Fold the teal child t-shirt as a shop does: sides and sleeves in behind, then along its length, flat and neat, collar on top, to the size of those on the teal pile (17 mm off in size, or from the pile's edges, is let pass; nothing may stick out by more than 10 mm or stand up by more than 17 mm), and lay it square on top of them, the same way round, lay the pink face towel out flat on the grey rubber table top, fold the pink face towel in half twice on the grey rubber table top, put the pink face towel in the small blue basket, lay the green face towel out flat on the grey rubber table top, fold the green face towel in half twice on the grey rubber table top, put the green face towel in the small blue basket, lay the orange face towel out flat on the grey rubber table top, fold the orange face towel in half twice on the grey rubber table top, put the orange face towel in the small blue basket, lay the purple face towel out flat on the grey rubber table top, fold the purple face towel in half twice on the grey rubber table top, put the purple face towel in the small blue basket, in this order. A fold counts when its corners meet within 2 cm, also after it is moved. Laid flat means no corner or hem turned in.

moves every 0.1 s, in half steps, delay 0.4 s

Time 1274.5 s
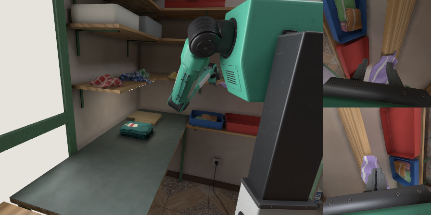C517 R669542564521553582481585450003e740520478 L613544590550550570525414544046e532559486

hold
hold
hold
L500498500
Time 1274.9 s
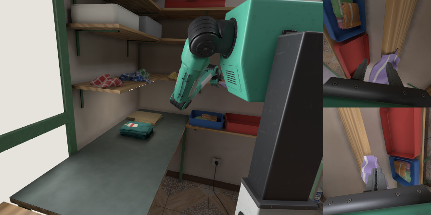C517 R669542563521553582481585450003e740520478 L618546592553550568528414542046e534557489

L504498505
L509496508499502498500
L511496511499504498500
L513498513
L513498513502502499500
L509496508502502499500
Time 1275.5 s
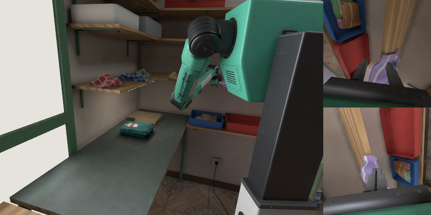C517 R669542563521553582481585451003e740520478 L618547593553550568528414542046e535557489

L505496504500502500500
L501498502
hold
L498498497
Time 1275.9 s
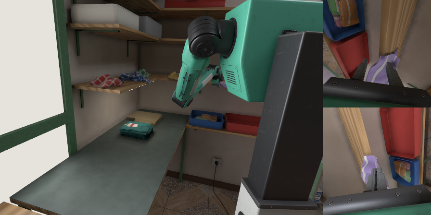C517 R669542564521553582481585450003e740520478 L621547596555550567528414542046e537554492

hold
hold
hold
hold
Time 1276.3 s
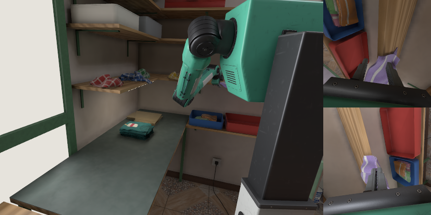C517 R669542563521553582481585451003e740520478 L623546598555550567528414542046e538553493

hold
L496498495
hold
L498498497
hold
L500498503500500500497
L503498510
L506496518
L507496522
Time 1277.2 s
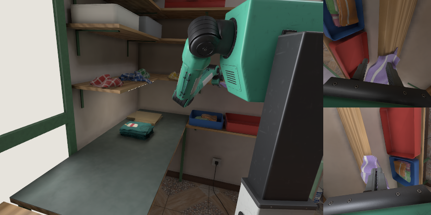C517 R669542563521553582481585451003e740520478 L622547597555550567528414542046e538554492

L505496519503502500500
L503498513
L499492506500500500493
L498484497e509496505
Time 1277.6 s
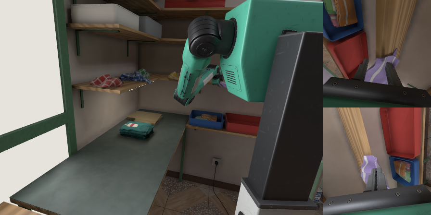C517 R669542563521553582481585451003e740520478 L623547600555550567528414542043e539552494

L495480494500500500493
L495480494
L496480498500500500493
L499488498
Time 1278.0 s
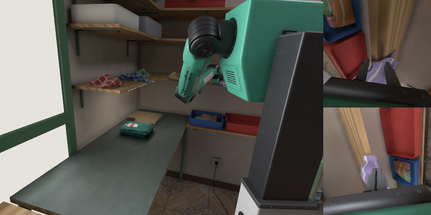C517 R669542564521553582481585450003e740520478 L625546604556550566529413541037e540549496

L500494500502500499493
L500500500
L499504498500500500493
L496504495
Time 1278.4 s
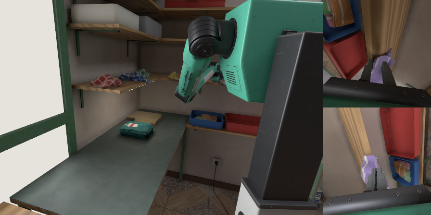C517 R669542563521553582481585451003e740521478 L624542603556550566529413541023e541549497

L495502494500500500497
hold
hold
hold
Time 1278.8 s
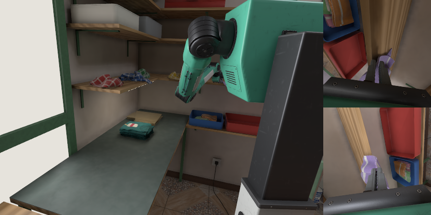C517 R669542564521553582481585451003e740521478 L625543604556550567529413541009e541549497

L498498497500500500497
hold
hold
hold
hold
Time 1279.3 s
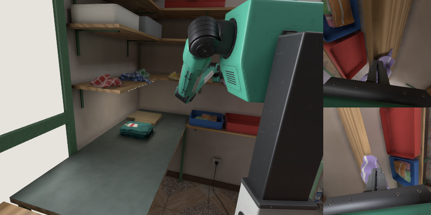C517 R669542563521553582481585451003e740521478 L624543603556550567529413541004e541549497

L498498497500500500504
hold
R498494497500502500500 L494492492
R496490495502506499500 L488486484502498499500
R491484495502510499500 L480480475502496499500
R487478493502512499500 L471476467499496498500
R484476492504514499500 L465472461499496498500
R481478489504514499500 L462474458499494498500
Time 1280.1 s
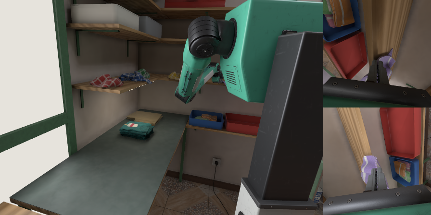C517 R669541563522553582481585451003e740521478 L624543603556550566529413541003e540549497

R479480489503510498500 L460476458499492498500
R475478487503502498500 L457476458500490500500
R469478486503494498500 L454476457502488499500e480520475
R462478484502488499500 L450476455503486498500e479522470
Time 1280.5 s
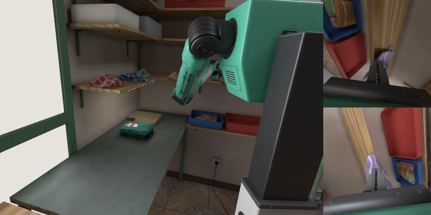C517 R667538563529551581477586454003e736522482 L619538596554550568527413542003e536552494

R457478480503486500500 L443478453503486498500e475522471
R453480478503484500500 L440482453502486499500
R450484481503484498500 L439486454502484499500
R449488484503484498500 L440488455502484499500
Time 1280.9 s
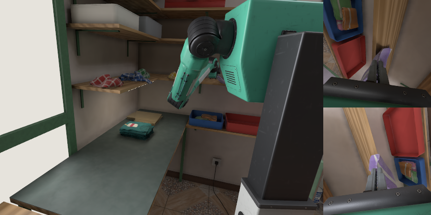C517 R662534560531549581477587456003e731523487 L610533587549549572523413544003e530556489

R449492484502484499500 L440494455502484499500
R449496484500484500500 L438496457500484500500
R448498485500484500500e479500516 L438496457500484500500e475516464
R445498487500484500500e476500518 L437498455500484500500e476516463
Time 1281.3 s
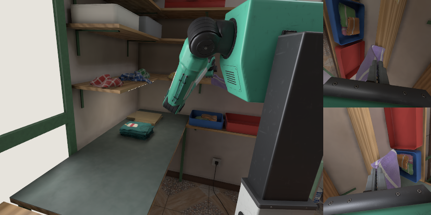C517 R652530556522547585483588456003e729523489 L597530577541547578517412544003e524562482

R443498489500484500500e472504519 L436500456500484500500e473516462
R441500490500484500500e471506518 L437500458500484500500e473512465
R441500490500484500500 L438498462500484500500e473508465
R443502491500484500500 L439500464498486501500e471506467
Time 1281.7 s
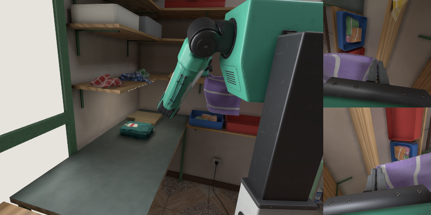C517 R641529554512547588488588455003e724524493 L584529568532547582511412546003e517565474

R443508491498486501500 L439508464498486501500
R442518494497486500500 L439518464498486501500
R441528495497486500500 L439528467497486500500
R439534497497486500500 L440534468497486500500
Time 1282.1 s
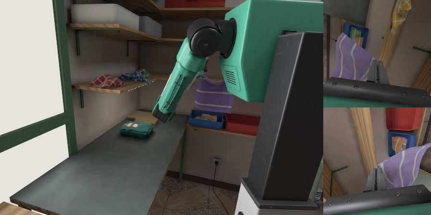C517 R628529552501547588494588453003e718525497 L570529559522547586506412547003e511568465

R449532497497488500500 L449532474497488500500
R462524497498490501500 L462524481497490500500
R480514498 L479514489498494501500
R493504498500498500500
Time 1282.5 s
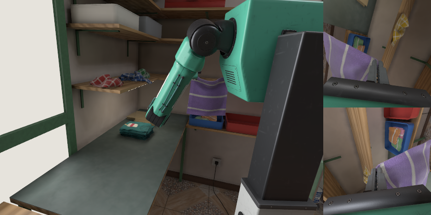C517 R616533551492548587499587452003e711528500 L557533552513548587501412548003e503570454

R500500497
hold
hold
hold
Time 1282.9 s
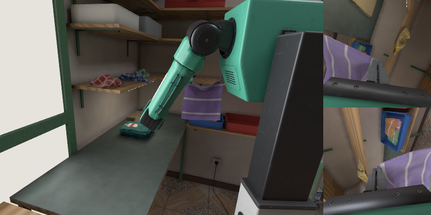C517 R607539551486549586502587450003e706531501 L548539548507550587498413550003e498571445

hold
R503496498 L503500498
hold
L503498498
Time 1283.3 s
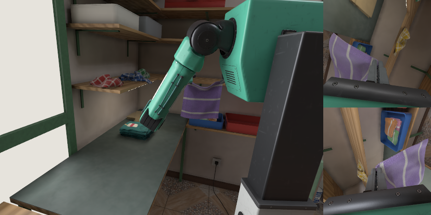C517 R607539551486549586502587450003e706531501 L548539548507550587498413550003e498571445

hold
hold
hold
R500502497 L500500497e508508501
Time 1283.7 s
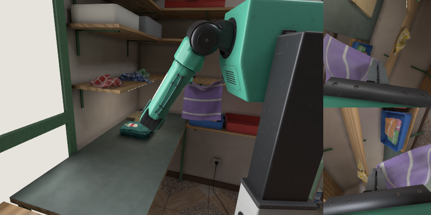C517 R607539551486549586502587450003e706531501 L548539548507550587498413550003e498571445

R500512497e501508504 L500512497e508518501
R502528499e502524503 L503528498e504532502
R502542499e502540499 L502542499e500540500
R500550497e500546497 L500550497e501544494
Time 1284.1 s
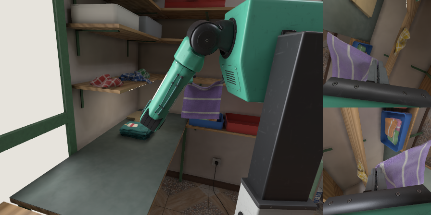C517 R607539551486549586502587450003e706531501 L549539548507550587498413550003e499571445

R500546497e500544497 L500548497e499542496
R502540496e500540500 L500540497e501540502
R502534496e501538502 L500532497e501540507
R500526497e498534504 L500524497e502538516
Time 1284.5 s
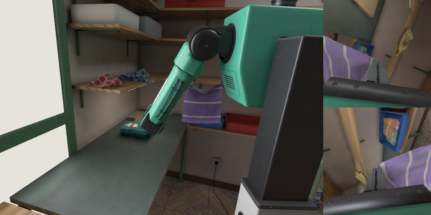C517 R607545551486550586502587450003e706536501 L549545548507550587498413550003e499577445

hold
hold
hold
R502500496 L502500496
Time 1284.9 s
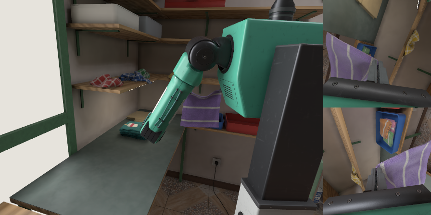C517 R607554550486549586502587450003e706545501 L549554548507550586498413550003e499586444

hold
hold
hold
B500499504
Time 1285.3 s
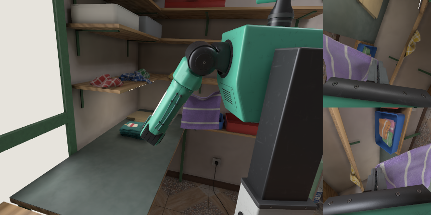C517 R607556550486549586502587450003e706547501 L549556548507550587498413550003e499589445

B502498512
B504498521
B505497529
B507496536
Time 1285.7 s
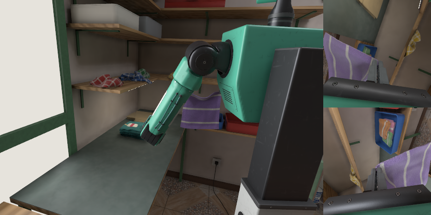C517 R607556551486549586502587450003e706547501 L549556548507550587498413550003e499589445

B508495544
B509494551
B510493558
B512493564
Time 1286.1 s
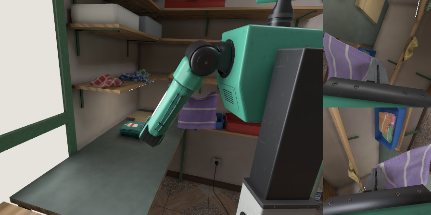C517 R600556552481549585505587451003e701547508 L541556546502550587495413550003e498589441

B513493569
B514492573
B514492576
B515492579
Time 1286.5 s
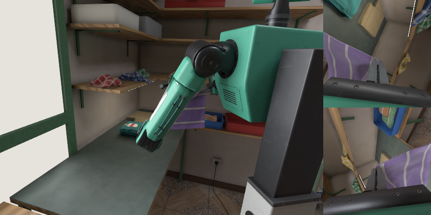C517 R583556554470549582511587452003e687547526 L526556540491550586489413549003e496589428

B515492580
B515491582
B515491582
B515491581
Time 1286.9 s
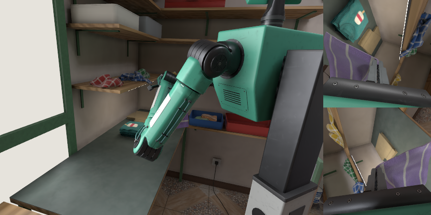C517 R550556551451550572523587456003e661547547 L498557524470550581477413545003e496589410

B514492578
B514492575
B514492572
B513493568
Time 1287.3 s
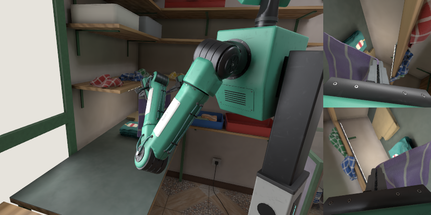C517 R519556540435549557533587463003e627547564 L475556501451550571467413537003e501589390

B511493563
B510494556
B509494550
B508495543
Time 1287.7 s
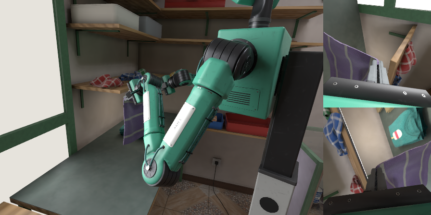C517 R493556523423549541541587471003e592547571 L459556475436550558459413529003e511589373

B506496535
B505497527
B503498519
B502499510
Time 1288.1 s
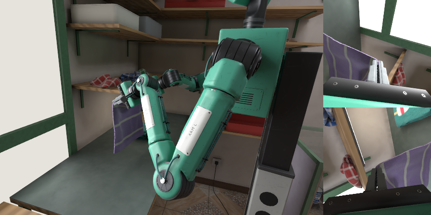C517 R476556506417549527545587479003e566547571 L451556453426550546455413521003e520589362

hold
hold
hold
hold
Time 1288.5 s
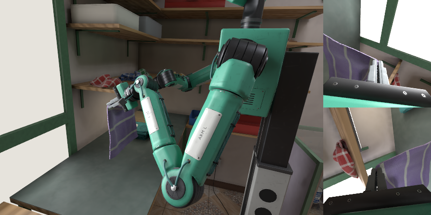C517 R469556497415550520547587483003e552547570 L449557442423550539453413517003e525589357

hold
R503502498 L505500496500498500500
R506516482497502500500 L512514480502492499500
R510530464494504502500 L523532462506484498500
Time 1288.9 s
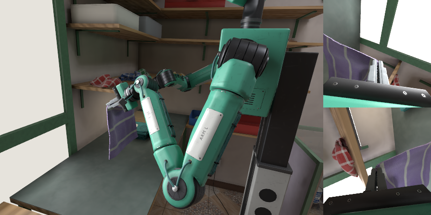C517 R469556496415549519547587483003e552547570 L449556441422550539453413517003e526589357

R514538456494504502500 L528538451509480498500
R514538459496504501500 L526534452506482498500
R509522475 L516520472503488498500
L507506492
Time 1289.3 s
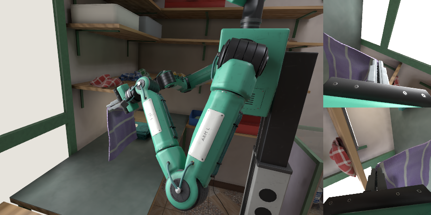C517 R469559494415550519547586481003e551549568 L450559439421550536452414514003e528590356

R500500503497500500500 L501500502500500500500
hold
hold
hold
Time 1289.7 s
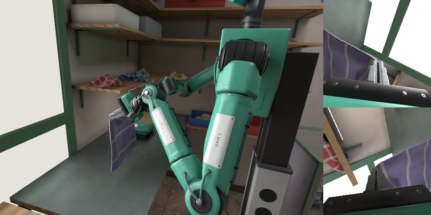C517 R471565487415550520545586478003e550555562 L454565431419550530449414505003e541592351

R504498499
hold
hold
hold
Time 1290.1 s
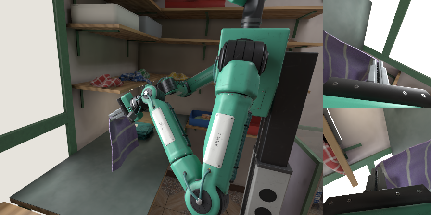C517 R471565487416550519546586477003e550556562 L454565431419550530449414505003e541592351

hold
hold
hold
hold
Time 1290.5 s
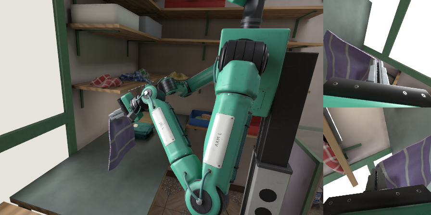C517 R471565487416550519546586477003e550556562 L454565431419550530449414505003e541592351

hold
hold
hold
hold
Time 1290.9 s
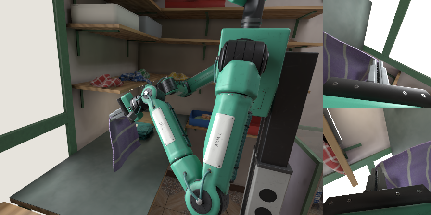C517 R471565487416550519546586477003e550556562 L454565431419550530449414505003e541592351

hold
hold
hold
hold
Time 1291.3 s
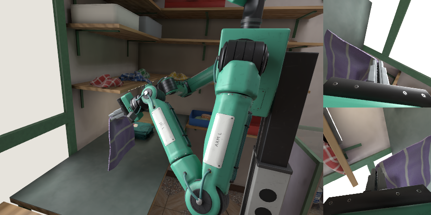C517 R471565487416550519546586477003e550556562 L454565431419550530449414505003e541592351

R481510505503502508500 L481510502502498506500
R458524508505502514500 L455524504504498515500
R437536511508502519500 L434536506506498521500
R423538515508502524500e495508486 L419540507507498525500e513508513
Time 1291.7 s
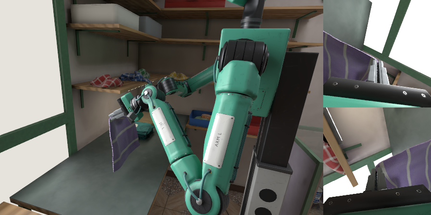C517 R471565487416550519546586477003e550556562 L454565431419550530449414505003e541592351

R417534517507502525500e486504483 L413536509507498525500
R414528516506502521500e483502478 L413530512507498522500
R417524514505500519500e481504472 L417526514506498521500
R427522514505500519500e481504472 L429524512504498518500
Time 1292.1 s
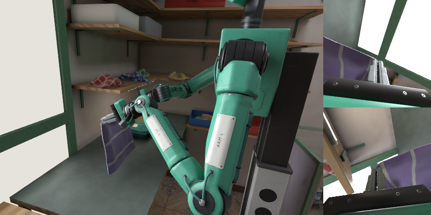C517 R460572489411539523535591480003e550557560 L443571432413540530459409502003e542592351

R456524509503500513500 L456524509504498512500
R488526504502500506500 L488526504
R522528498499500498500 L521528501499500498500
R542530498497500492500 L542530498497500492500
